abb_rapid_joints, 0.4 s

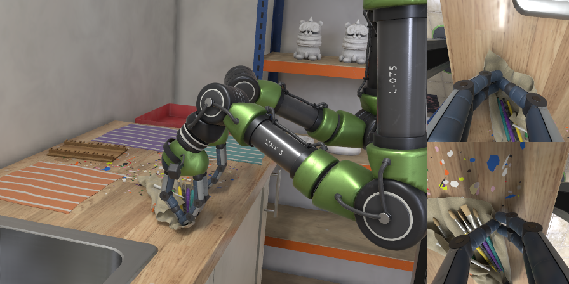R joints -27 -11 124 -13 -77 -159, 410 -81 939, -2 1 -100, -100 -9 2, 0, tips 0 -6 146, 12 4 148, -12 4 147. L joints -23 -16 128 -15 -76 -158, 391 117 935, -2 0 -100, 100 1 -2, 0, tips 0 6 146, 12 -1 146, -12 -4 147. Torso joints 697. Base. Camera 86 950 1330, 28 -92 -27, -95 -30 5
T_ROB_R: MoveAbsJ [-26.7,-11.1,124.3,-13.4,-76.6,-159.4], vmax, fine, tool0;
T_ROB_R: g_MoveTo 0.0;
T_ROB_R: Set_thumb [0.0,-6.2,146.3];
T_ROB_R: Set_index [11.5,4.3,148.2];
T_ROB_R: Set_middle [-11.5,4.3,147.2];
T_ROB_L: MoveAbsJ [-23.1,-16.1,127.8,-14.9,-75.7,-157.5], vmax, fine, tool0;
T_ROB_L: g_MoveTo 0.0;
T_ROB_L: Set_thumb [0.0,5.6,145.7];
T_ROB_L: Set_index [11.5,-1.4,146.3];
T_ROB_L: Set_middle [-11.5,-3.9,147.0];
Set_torso [696.8];
Set_base [0.0,0.0,0.0];

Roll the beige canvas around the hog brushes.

T_ROB_R: MoveAbsJ [-26.7,-10.8,126.3,-13.3,-78.9,-160.0], vmax, fine, tool0;
T_ROB_R: Set_thumb [0.0,13.2,135.6];
T_ROB_R: Set_index [11.5,-13.5,139.3];
T_ROB_R: Set_middle [-11.5,-10.2,140.4];
T_ROB_L: Set_thumb [0.0,-14.1,135.0];
T_ROB_L: Set_index [11.5,12.8,138.4];
T_ROB_L: Set_middle [-11.5,11.7,139.1];
